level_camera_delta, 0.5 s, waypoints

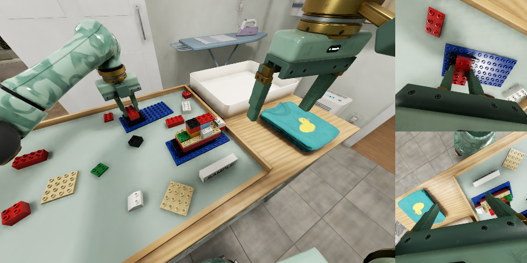R 161 153 208, 0 100 0, -97 0 -25, 110. L -241 292 385, 1 100 0, 79 -1 62, 30. Base. Head -14 46. Camera 353, 0 72 69, 100 0 0

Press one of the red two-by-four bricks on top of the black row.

R500500500 L500502498500500500470 B500500500
